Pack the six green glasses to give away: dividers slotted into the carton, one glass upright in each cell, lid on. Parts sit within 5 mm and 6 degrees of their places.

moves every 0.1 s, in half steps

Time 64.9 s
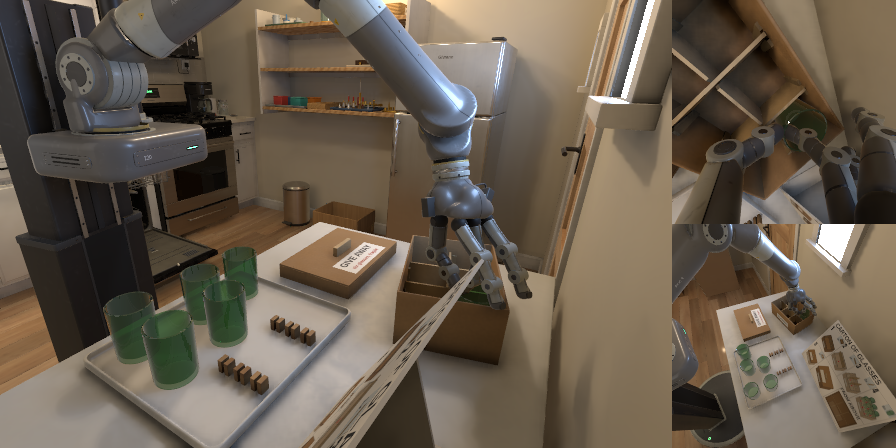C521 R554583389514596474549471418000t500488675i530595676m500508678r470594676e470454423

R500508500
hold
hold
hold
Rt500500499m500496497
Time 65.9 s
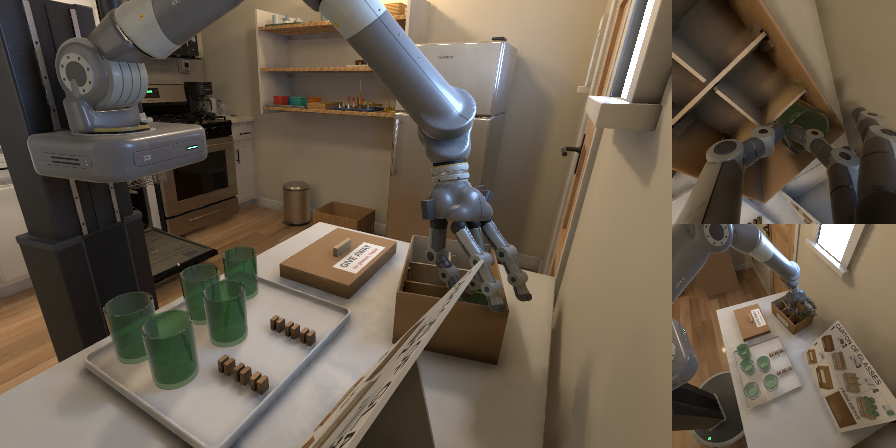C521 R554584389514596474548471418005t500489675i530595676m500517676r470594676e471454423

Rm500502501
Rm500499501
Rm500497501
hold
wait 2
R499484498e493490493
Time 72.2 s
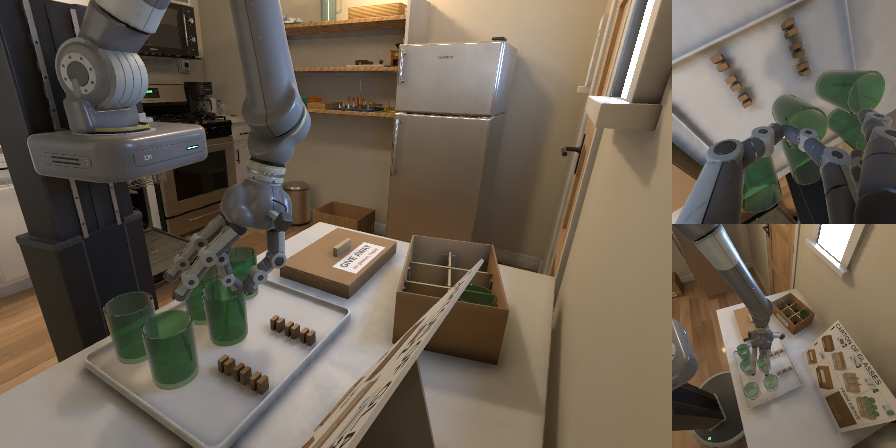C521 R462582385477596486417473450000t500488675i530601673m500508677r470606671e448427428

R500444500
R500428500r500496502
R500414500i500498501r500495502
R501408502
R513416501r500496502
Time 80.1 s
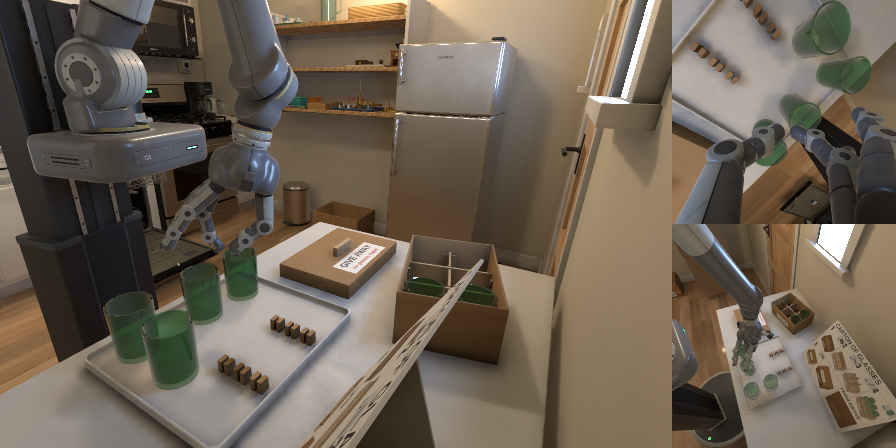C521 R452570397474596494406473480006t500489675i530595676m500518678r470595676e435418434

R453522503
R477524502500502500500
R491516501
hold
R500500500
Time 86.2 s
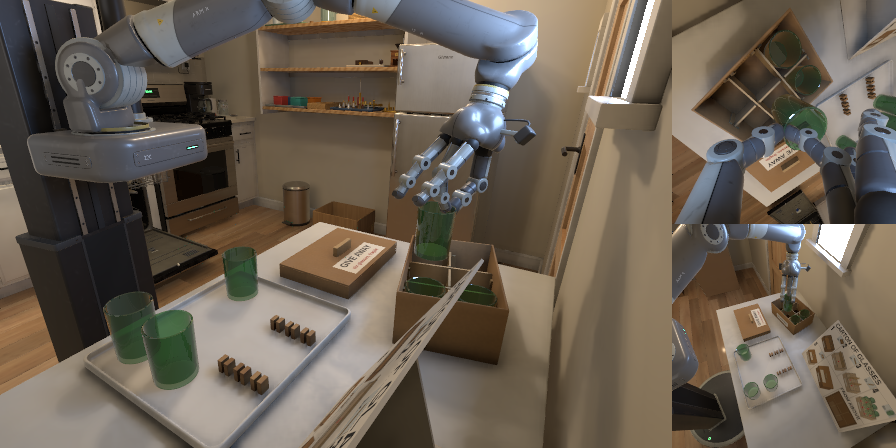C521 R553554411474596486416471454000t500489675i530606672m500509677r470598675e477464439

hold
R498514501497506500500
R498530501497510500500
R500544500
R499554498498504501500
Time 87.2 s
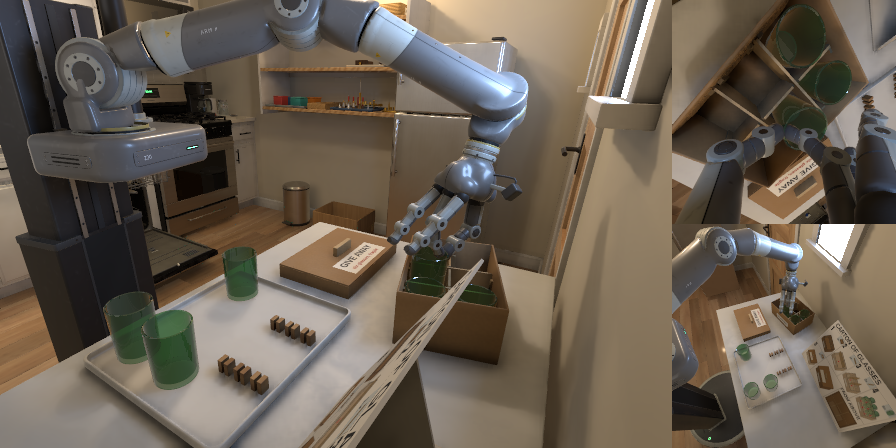C521 R553579411473595486414470459000t500489675i530606672m500509677r470598675e481476439

R500532500
R500524500
R500518500
R500510500
hold
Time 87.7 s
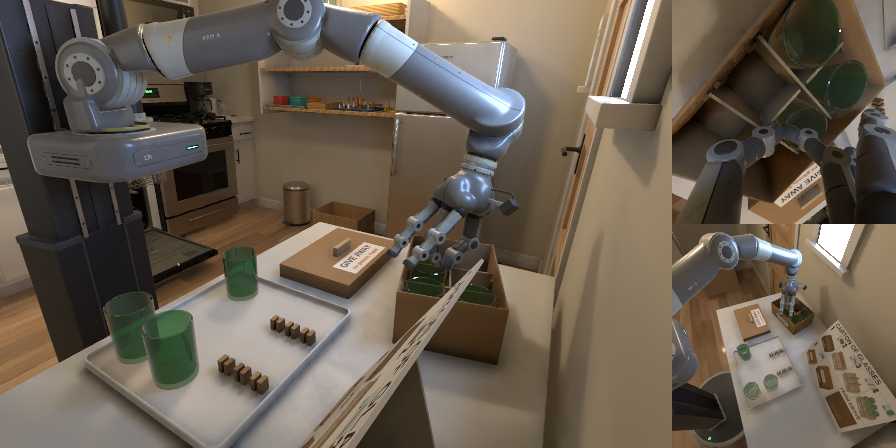C521 R553584410473595486414470460000t500489675i530606672m500509677r470598675e482479439

hold
hold
Rt500501500i500501500m500495497
Rt500500499m500505499
Rt500501500m500505499
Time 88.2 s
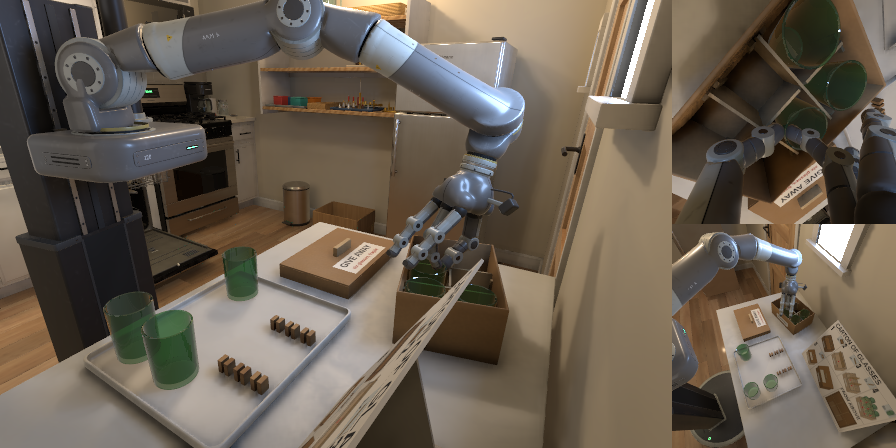C521 R553584410474595486414470460001t500489675i530606671m500513677r470598675e482479439

Rt500501500m500505499
Rm500506499
Rm500506500
Rm500502501
Rm500499501
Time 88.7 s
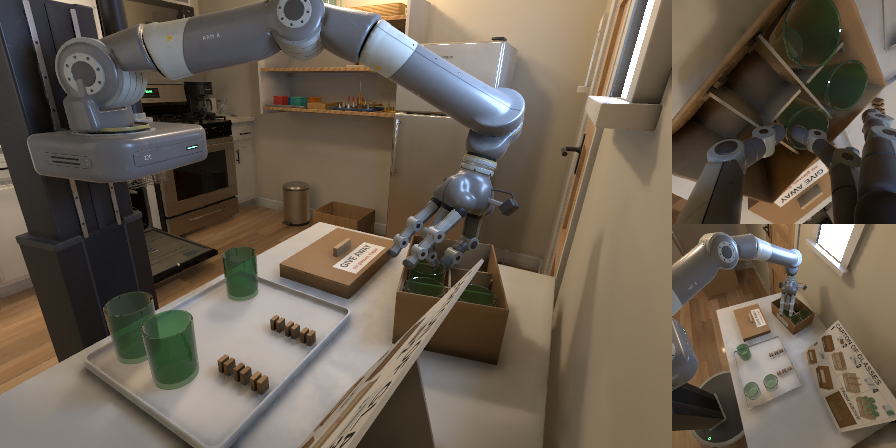C521 R553584411473595486414470459006t500489675i530606671m500519677r470598675e482479439

Ri500500501m500497501
hold
hold
hold
hold
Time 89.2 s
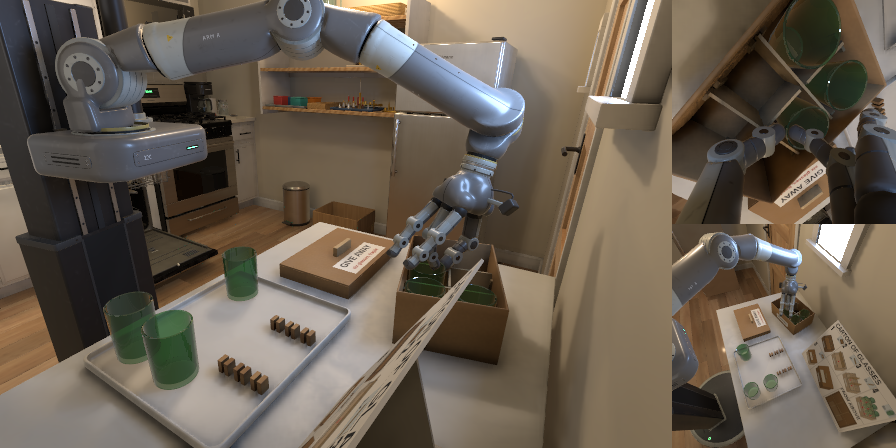C521 R553584411473595486414470459003t500490675i530605672m500517678r470598675e482479439

R500482500
R500464500
R497444500
R490436500m500501500
R471442503500498500500e476430504
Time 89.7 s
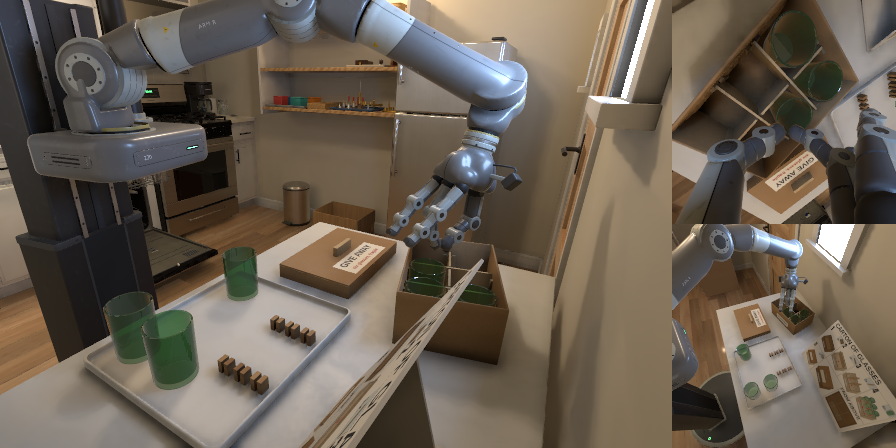C521 R551572411474596486414470459004t500489675i530604673m500517678r470598675e480472440

R450454506m500502500
R429470506500498500500
R413486508500498500500
R402498510500498500500
R399502510501496502500
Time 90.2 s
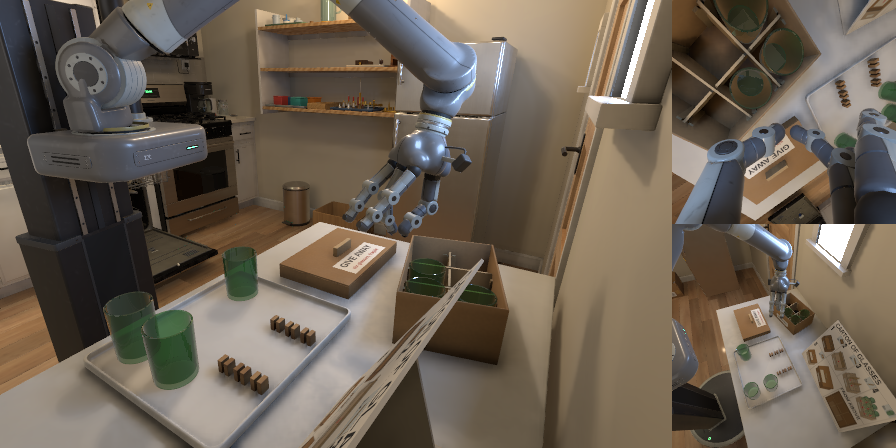C521 R529567413475596486414472457005t500489675i530604673m500518678r470598675e468447444

R398504511
R398504511501498502500
R399504512501498502500
R399502510501498502500
R399504510500496500500
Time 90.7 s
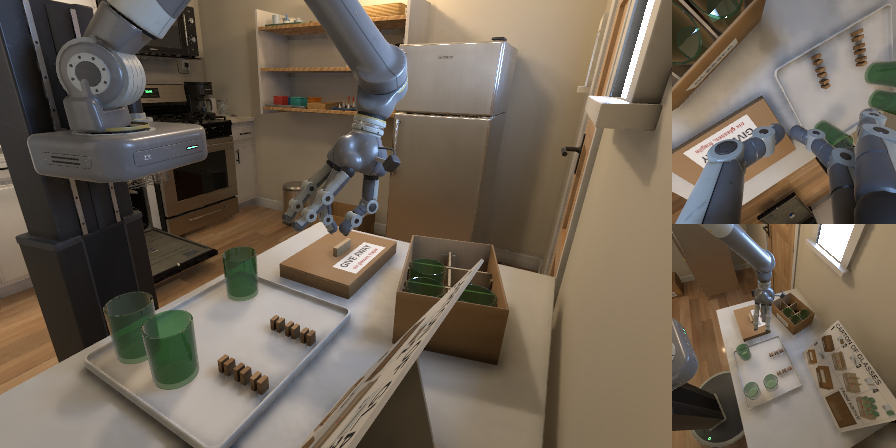C521 R500568416476596486416472454005t500489675i530604673m500518678r470598675e454431446

R399504510500496500500
R398504511501498502500e449460494
R399504510501498502500
R403504507501496502500
R406504509
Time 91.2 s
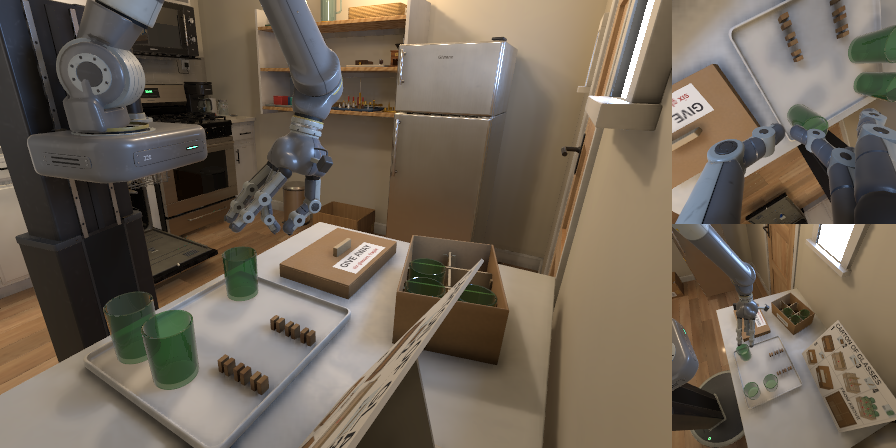C521 R473569418477596486417473451005t500489675i530604673m500518678r470598675e439420446

R418510509501498502500
R434516507
R456522504
R475524503
R488516501500500500500
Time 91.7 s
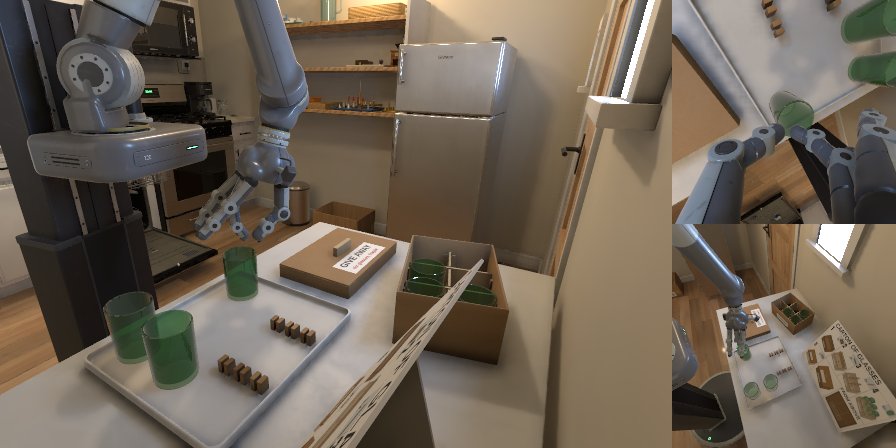C521 R459574420477596486417473450005t500489675i530604673m500518678r470598675e436418446

hold
hold
hold
R503512500t500491501i500515489m500499500r500524484
R502526499i500521484r500523484
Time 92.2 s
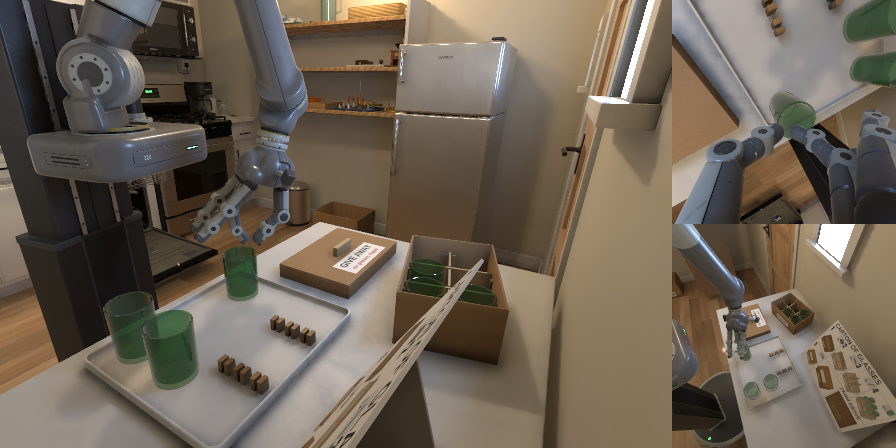C521 R459576420477596486417473450009t500486675i530611668m500518678r470611668e437419446

R502530499r500519486
R500530500r500509492
R500526500
R500518500i500502498
R500510500
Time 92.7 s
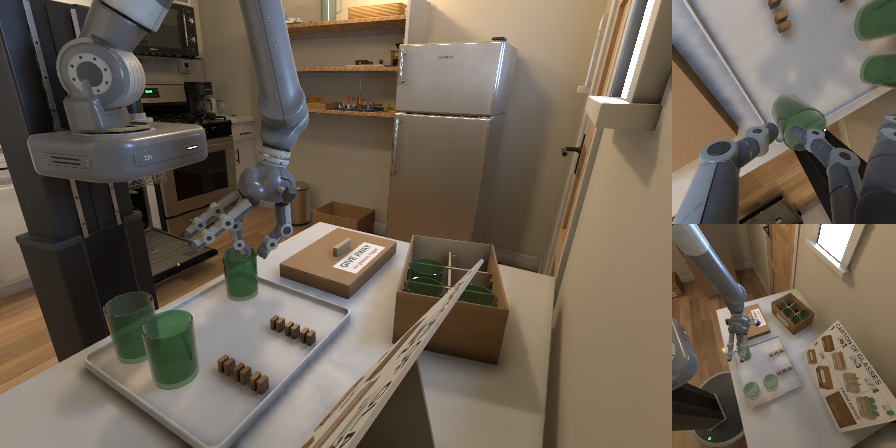C521 R459583420477596486417473450013t500481676i530623658m500518678r470624657e445424447

hold
hold
Ri500503497
Rt500505500i500502498m500497500
Rm500496500
Rt500505500m500496500
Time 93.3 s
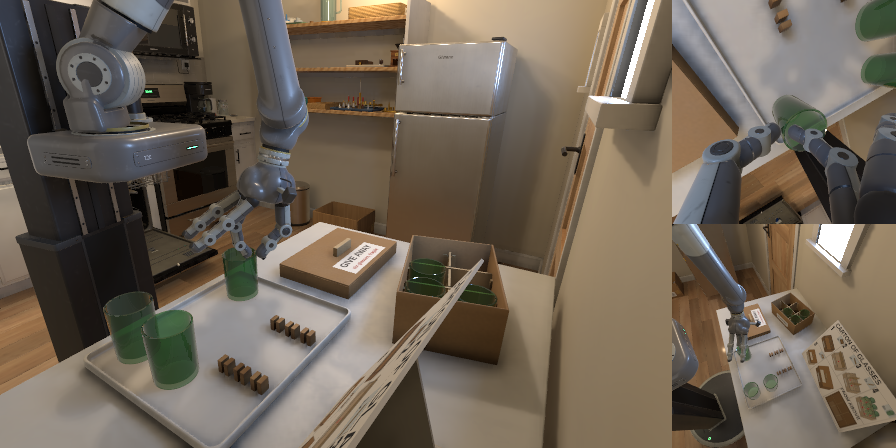C521 R459583420477596486417473450007t500484676i530622660m500515678r470624657e445424447

Rt500505500m500496500
Rt500505500m500496500
Rt500500499m500496500
Rm500495500
Rt500508497i500501499m500490496r500498502
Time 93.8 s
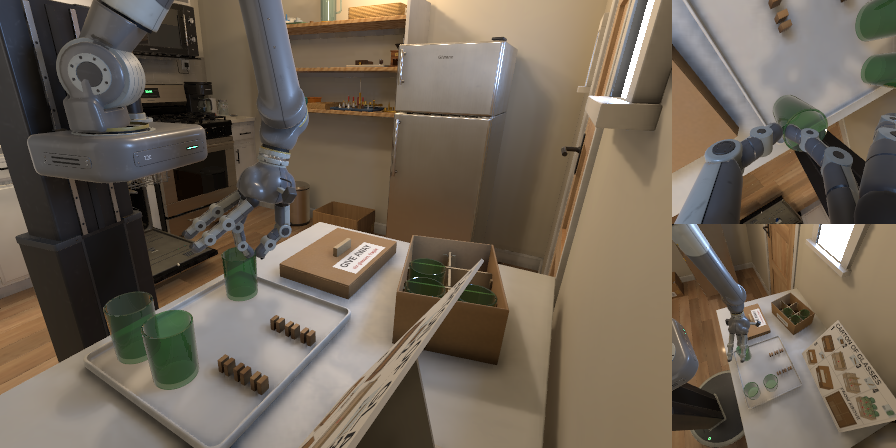C521 R459583420477596486417473450001t500486676i530622660m500510678r470624657e445424447

Rt500517493i500498502m500480489r500495505
Rt500523490i500494505m500472484r500493506
Rt500520490i500492506r500492506
R500496500i500492506m500471484r500492506
R500482500i500493505r500492506
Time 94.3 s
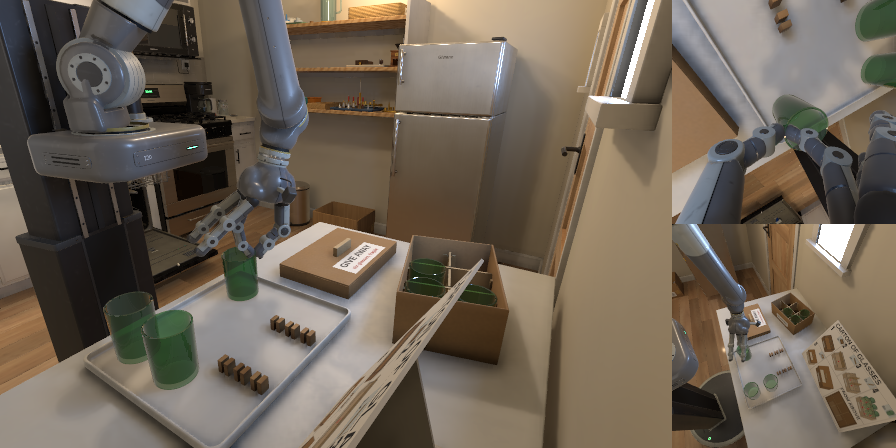C521 R459583420477596486417473450000t500490675i530612667m500509677r470614665e445424447

R500466500i500493505r500492505
R497448500i500494504r500492505
R500434500r500492505
R500420500i500499500r500492505
R500412500500498503500i500499500r500492504
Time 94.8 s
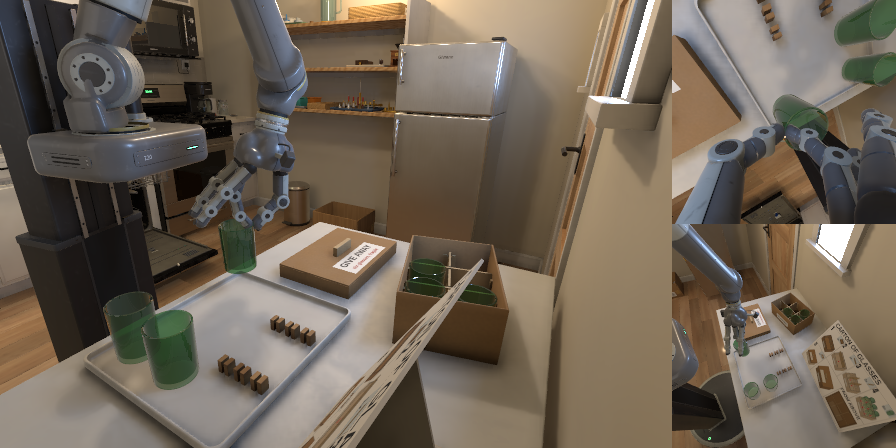C521 R459565420478597486417474450000t500490675i530605672m500509677r470602673e429415446

R509416499500496503500t500519491i500498501
R523430498500490503500i500495503r500496502
R548450496500480503500i500495503r500496501
R572468491498470501500
R591486490498462501500
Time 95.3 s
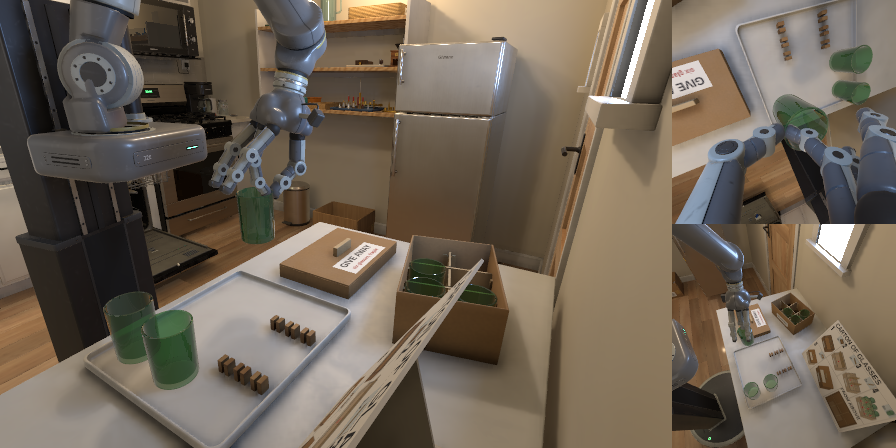C521 R474550418481596481431473432000t500490675i530600674m500510677r470594676e422411445

R598500490498458501500
R601506490498456501500
R601506490500456500500
R601504488499456498500
R601504488499456498500e549526493
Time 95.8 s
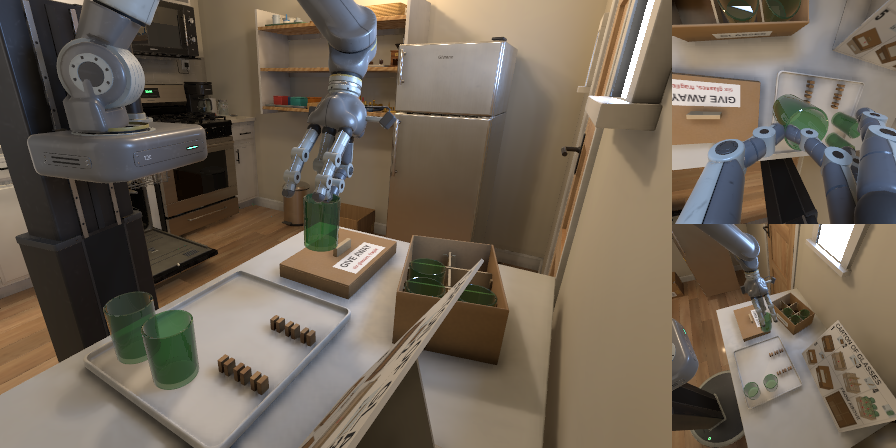C521 R500551415488596474462472412000t500490675i530600674m500510677r470594676e435418447

R600504489499456498500
R601504488499456498500
R602504489499456498500
R602504489499456498500
R601504488500456497500
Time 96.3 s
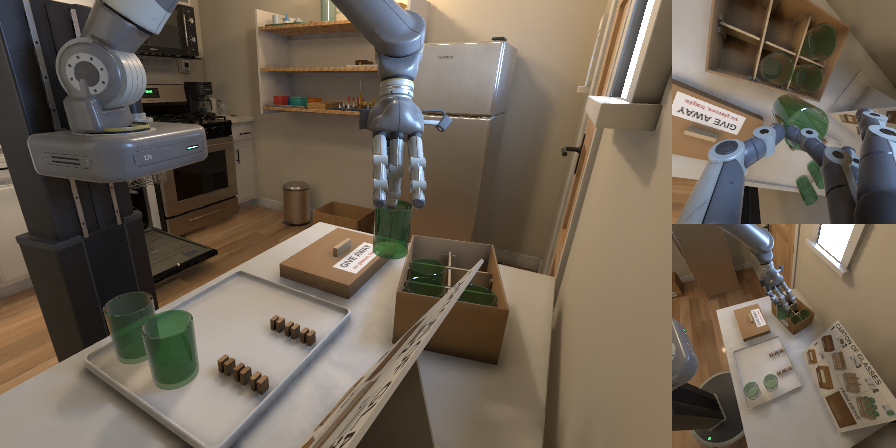C521 R529553412499596471502471404000t500490675i530600674m500510677r470594676e449427444

R598504487500456497500
R597504486499456496500
R594504488498458497500
R584502490499464498500
R569502491500470497500
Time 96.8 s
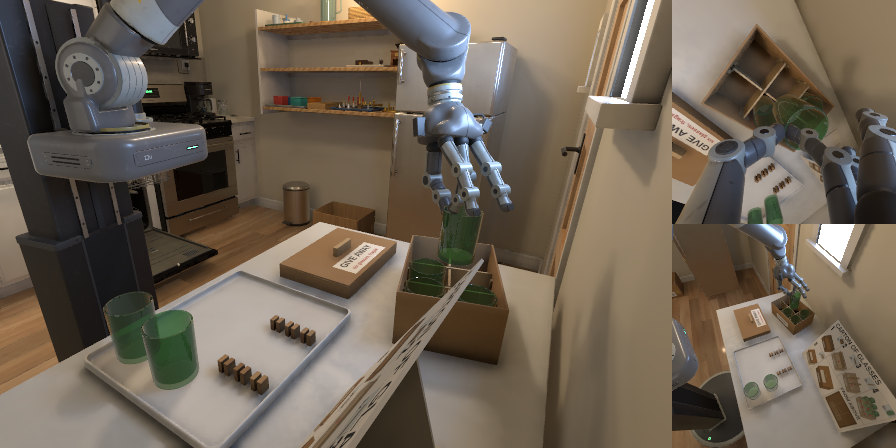C521 R554554409510596473537471412000t500490675i530600674m500510677r470594676e461438438

R551500493500476497500
R535500495500484497500
R519498499500492497500m500470483
hold
R500498500
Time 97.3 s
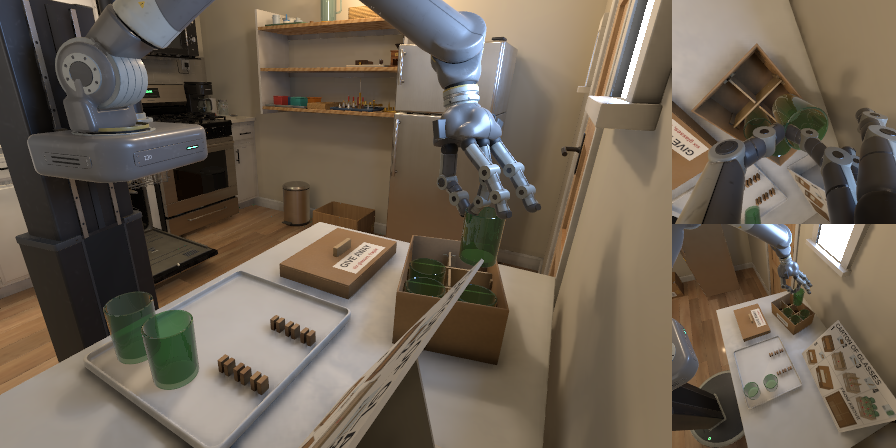C521 R561555408513596475546471416000t500490675i530600674m500510677r470594676e464442435

R500498500499500498500
R500502500499502498500
R498512501499508498500
R497526502499512498500
R498542501500510500500
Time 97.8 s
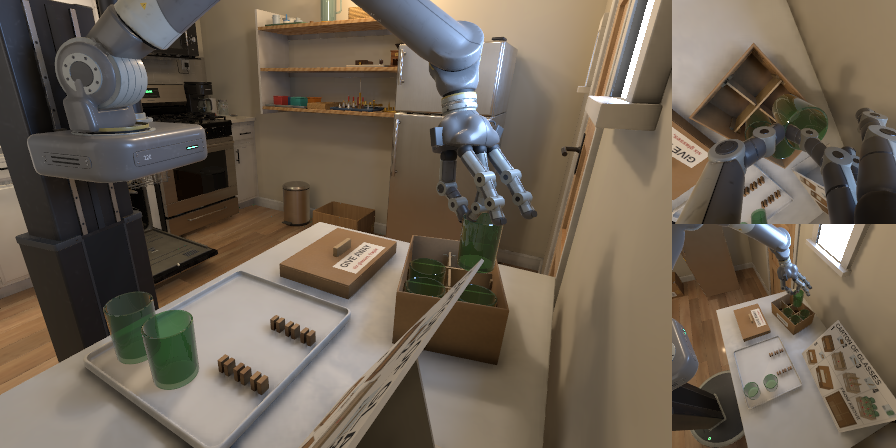C521 R560560408512596473540471413000t500490675i530600674m500510677r470594676e466445437

R498554501
R500560500
R500560500
R500558500
R498556501
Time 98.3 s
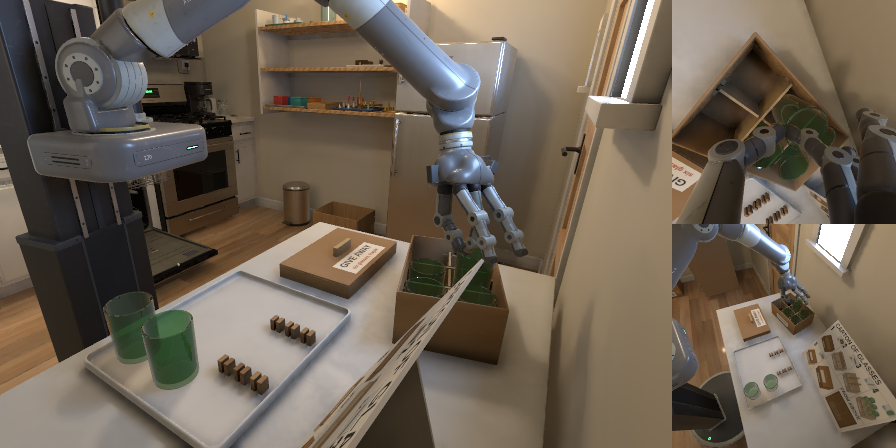C521 R560576408512596473540471413000t500490675i530600674m500510677r470594676e471452437

R498546501
R500534500
R500524500e507514493
R500518500
hold
